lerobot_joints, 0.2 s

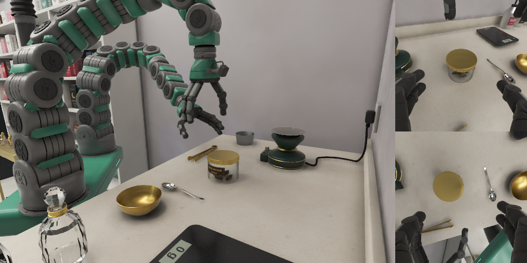R joints 36 0 -24 20 48 32 118, 504 -244 198, 1 0 -100, -84 -55 0, 114, tips 0 -66 145, 12 65 147, -12 65 147. L joints -20 3 31 34 112 -1 -101, 507 -137 119, 33 -80 -51, -93 -38 0, 115, tips 0 67 145, 12 -66 147, -12 -66 147. Camera 411 -890 317, 10 96 -25, 99 -11 -3
{"right_j1.pos": 36.0, "right_j2.pos": -0.2, "right_j3.pos": -23.8, "right_j4.pos": 20.0, "right_j5.pos": 48.2, "right_j6.pos": 32.3, "right_j7.pos": 118.4, "right_grip.pos": 91, "right_thumb_x.pos": 0.0, "right_thumb_y.pos": -66.4, "right_thumb_z.pos": 145.3, "right_index_x.pos": 11.5, "right_index_y.pos": 65.0, "right_index_z.pos": 147.0, "right_middle_x.pos": -11.5, "right_middle_y.pos": 65.1, "right_middle_z.pos": 146.9, "left_j1.pos": -20.4, "left_j2.pos": 3.4, "left_j3.pos": 30.9, "left_j4.pos": 34.3, "left_j5.pos": 112.2, "left_j6.pos": -1.0, "left_j7.pos": -100.6, "left_grip.pos": 92, "left_thumb_x.pos": 0.0, "left_thumb_y.pos": 66.7, "left_thumb_z.pos": 145.0, "left_index_x.pos": 11.5, "left_index_y.pos": -66.0, "left_index_z.pos": 146.8, "left_middle_x.pos": -11.5, "left_middle_y.pos": -65.6, "left_middle_z.pos": 146.6}

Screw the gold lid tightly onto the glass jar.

{"right_j1.pos": 36.2, "right_j2.pos": -0.4, "right_j3.pos": -23.7, "right_j4.pos": 20.0, "right_j5.pos": 47.8, "right_j6.pos": 32.7, "right_j7.pos": 118.2, "right_grip.pos": 91, "right_thumb_x.pos": 0.0, "right_thumb_y.pos": -67.1, "right_thumb_z.pos": 146.1, "right_index_x.pos": 11.5, "right_index_y.pos": 65.4, "right_index_z.pos": 146.9, "right_middle_x.pos": -11.5, "right_middle_y.pos": 65.4, "right_middle_z.pos": 146.9, "left_j1.pos": -21.7, "left_j2.pos": 2.8, "left_j3.pos": 32.6, "left_j4.pos": 33.8, "left_j5.pos": 111.9, "left_j6.pos": -2.9, "left_j7.pos": -100.7, "left_grip.pos": 92, "left_thumb_x.pos": 0.0, "left_thumb_y.pos": 66.9, "left_thumb_z.pos": 144.9, "left_index_x.pos": 11.5, "left_index_y.pos": -65.2, "left_index_z.pos": 146.0, "left_middle_x.pos": -11.5, "left_middle_y.pos": -65.7, "left_middle_z.pos": 146.5}
